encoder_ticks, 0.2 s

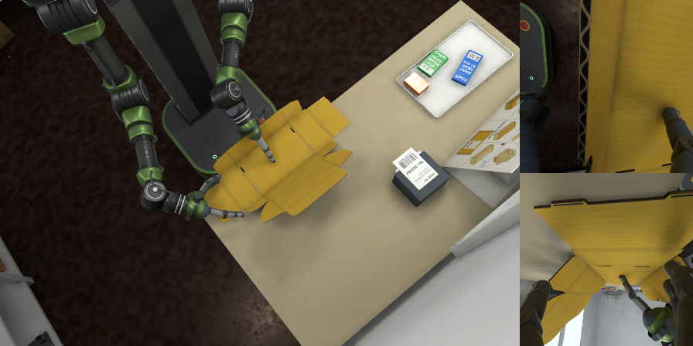R joints 22 4 89 -117 62 -15, 558 -204 870, 14 79 -60, -99 8 -13, 126, tips 0 -75 145, 12 74 147, -12 74 146. L joints -41 -3 102 -36 -61 -132, 466 -14 820, 20 0 -98, 98 0 20, 126, tips 0 75 145, 12 -74 147, -12 -74 147. Torso joints 643. Base. Camera 1072 -209 2334, -33 8 -94, 61 78 -14
2299,2090,3066,718,2758,1873,126,0,-75,145,12,74,147,-12,74,146,1584,2009,3213,1639,1355,543,126,0,75,145,12,-74,147,-12,-74,147,643,0,0,2048

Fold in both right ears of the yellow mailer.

2301,2096,3064,686,2785,1909,126,0,-75,145,12,74,146,-12,74,146,1593,2018,3198,1667,1345,524,117,0,65,149,12,-74,147,-12,-73,147,643,0,0,2048
